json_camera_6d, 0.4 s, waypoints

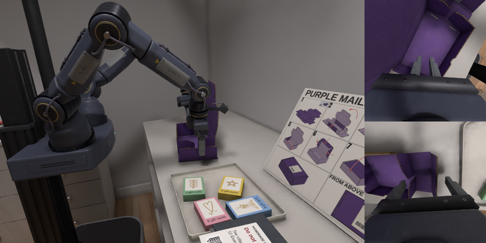R 67 80 831, 6 84 54, 7 54 -84, 104. L 52 -7 1037, 18 98 1, -90 17 -41, 20. Base. Camera 387, -8 -96 -28
{"right": {"position": [0.067, 0.080, 0.831], "rotation": [0.996, -0.090, 0.026, 0.071, 0.538, -0.840], "gripper": 0.104}, "left": {"position": [0.052, -0.007, 1.037], "rotation": [0.401, -0.062, -0.914, -0.898, 0.171, -0.405], "gripper": 0.020}, "base": [0.000, 0.000, 0.000]}

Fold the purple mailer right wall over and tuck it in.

{"right": {"position": [0.067, 0.080, 0.831], "rotation": [0.996, -0.085, 0.028, 0.070, 0.537, -0.841], "gripper": 0.104}, "left": {"position": [0.055, 0.042, 1.028], "rotation": [0.021, -0.053, -0.998, -0.995, 0.097, -0.026], "gripper": 0.020}, "base": [0.000, 0.000, 0.000]}
